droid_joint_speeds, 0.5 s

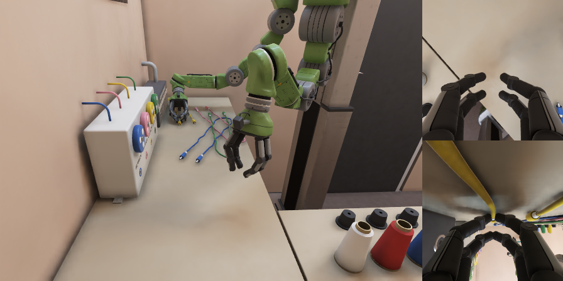R joints 8 25 13 52 100 -122 -144, 575 -55 28, -3 85 -52, -100 -4 0, 2, tips 18 -8 146, 18 11 146, -18 5 145, -18 -4 145. L joints 49 -17 77 62 129 136 -143, 381 543 137, 17 20 -96, 73 -68 -1, 24, tips 18 20 146, 18 -20 147, -18 -20 147, -18 20 146. Torso joints 737. Base. Camera 507 1030 474, -8 -88 -47, -100 8 2

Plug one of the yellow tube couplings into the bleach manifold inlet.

[0.01, -0.34, 0.38, 0.42, 0.11, -0.09, 0.57, 1.00, 0.000, -0.021, 0.016, 0.000, 0.025, 0.022, 0.000, 0.026, 0.022, 0.000, -0.027, 0.022, 0.00, -0.01, 0.00, 0.00, 0.00, 0.00, 0.00, 0.81, 0.000, 0.000, 0.000, 0.000, 0.000, 0.000, 0.000, 0.000, 0.000, 0.000, 0.000, 0.000, 0.000, 0.000, 0.000, 0.000]
